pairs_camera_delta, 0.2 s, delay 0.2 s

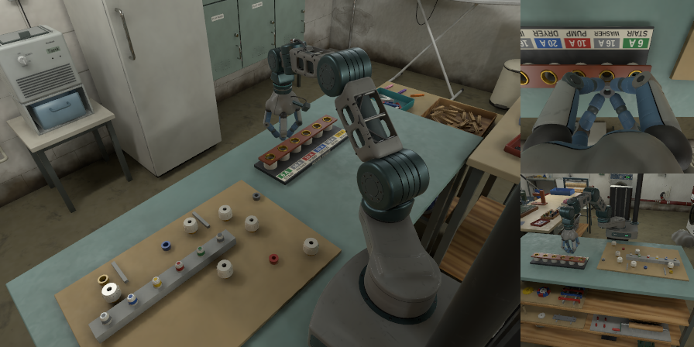R 78 -140 1188, 4 77 63, -100 4 2, 20, tips 0 -19 157, 20 0 156, 0 20 157, -20 0 156. Base. Camera 771, -4 -77 -64

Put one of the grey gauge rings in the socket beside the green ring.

position x=+1 y=+5 z=+5 rotation rx=+0.3 ry=+0.1 rz=+0.0 grip=-15 thumb thumb_x=+0 thumb_y=+7 thumb_z=-3 index index_x=-7 index_y=+0 index_z=-3 middle middle_x=+0 middle_y=-12 middle_z=-5 ring ring_x=+8 ring_y=+0 ring_z=-4 | base forward=+0 left=+0 turn_left=+0.0
